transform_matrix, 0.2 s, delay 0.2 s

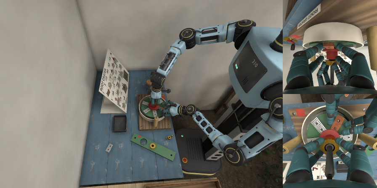R 490 -63 107, 0 0 -100, -9 100 0, 26, tips 19 -21 130, 19 21 130, -19 24 131, -19 -25 131. L 429 -39 68, 71 -40 -57, 49 87 0, 31, tips 19 24 131, 19 -24 131, -19 -24 131, -19 23 131. Base. Camera 561 535 959, 2 -61 -79, -100 -6 2
right matrix: -0.996 -0.086 0.001 0.490 -0.086 0.996 0.003 -0.063 -0.002 0.003 -1.000 0.107; gripper: 0.026; thumb: 0.019 -0.021 0.130; index: 0.019 0.021 0.130; middle: -0.019 0.024 0.131; ring: -0.019 -0.025 0.131
left matrix: -0.499 0.490 0.715 0.429 0.284 0.871 -0.400 -0.039 -0.819 0.003 -0.574 0.068; gripper: 0.031; thumb: 0.019 0.024 0.131; index: 0.019 -0.024 0.131; middle: -0.019 -0.024 0.131; ring: -0.019 0.023 0.131
base: 0.000 0.000 0.000

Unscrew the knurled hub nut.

right matrix: -0.383 -0.924 -0.003 0.492 -0.924 0.383 0.003 -0.065 -0.002 0.004 -1.000 0.108; gripper: 0.011; thumb: 0.019 -0.010 0.126; index: 0.019 0.004 0.124; middle: -0.019 0.004 0.124; ring: -0.019 -0.005 0.124
left matrix: -0.502 0.490 0.712 0.430 0.284 0.872 -0.400 -0.038 -0.817 0.002 -0.577 0.065; thumb: 0.020 0.025 0.131; index: 0.019 -0.023 0.131; middle: -0.019 -0.024 0.132; ring: -0.019 0.024 0.131
